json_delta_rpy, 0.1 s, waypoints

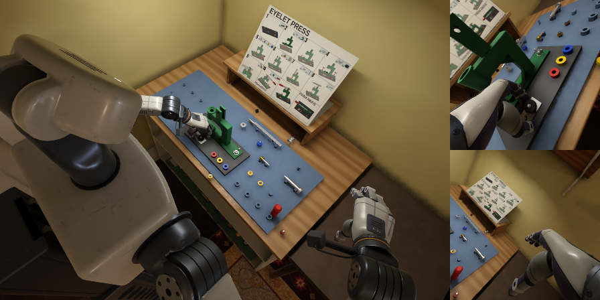R 419 -361 400, 32 12 -94, 88 32 35, 96, tips 15 -12 123, 21 106 124, 4 106 125, -13 107 122, -28 104 102. L 442 232 41, -1 0 -100, -87 49 1, 43, tips 13 -15 124, 23 -75 125, 6 -73 125, -10 -40 62, -22 -40 56. Base. Camera 71 -276 961, 38 35 -86, 74 -67 5

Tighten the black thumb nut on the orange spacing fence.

{"right": {"position": {"x": -0.1, "y": 0.0, "z": -0.1}, "rotation": {"roll": -0.3, "pitch": -0.8, "yaw": -0.2}, "thumb": {"thumb_x": -0.1, "thumb_y": 0.1, "thumb_z": 0.0}, "index": {"index_x": 0.0, "index_y": -0.1, "index_z": 0.0}, "middle": {"middle_x": 0.0, "middle_y": -0.1, "middle_z": 0.0}, "ring": {"ring_x": 0.0, "ring_y": -0.1, "ring_z": 0.0}, "little": {"little_x": 0.0, "little_y": -0.1, "little_z": 0.0}}, "left": {"position": {"x": 0.4, "y": -1.1, "z": 0.2}, "rotation": {"roll": -0.2, "pitch": -0.4, "yaw": 25.5}, "grip": 0.43, "thumb": {"thumb_x": 1.7, "thumb_y": -3.6, "thumb_z": 0.0}, "index": {"index_x": 0.0, "index_y": 0.3, "index_z": 0.0}, "middle": {"middle_x": -0.3, "middle_y": -2.1, "middle_z": 0.1}, "ring": {"ring_x": 0.0, "ring_y": 0.1, "ring_z": 3.2}, "little": {"little_x": 0.0, "little_y": 0.0, "little_z": 2.0}}, "base": {"forward": 0.0, "left": 0.1, "turn_left": 0.0}}
